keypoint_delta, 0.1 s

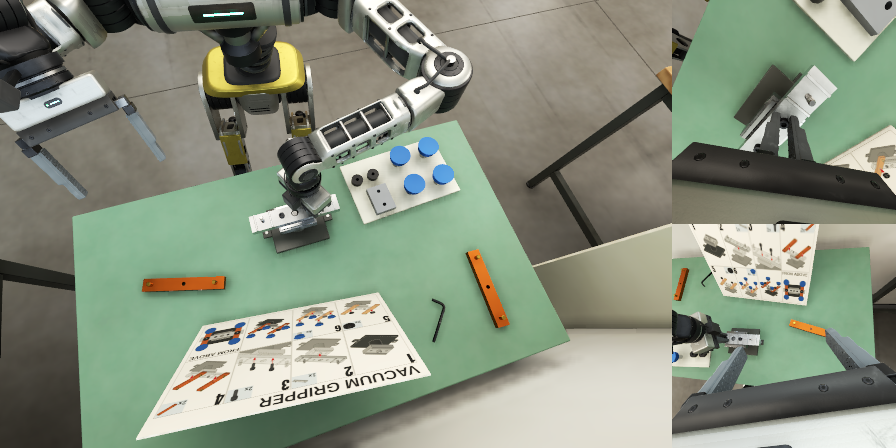R -307 414 222, 31 82 -48, -85 0 -53, 110. L -43 658 268, 0 100 0, 70 0 -71, 12. Base. Camera 762, 3 94 33, 100 -4 0

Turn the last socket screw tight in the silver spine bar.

R500500500 L500500499491500509509500492 B500500500
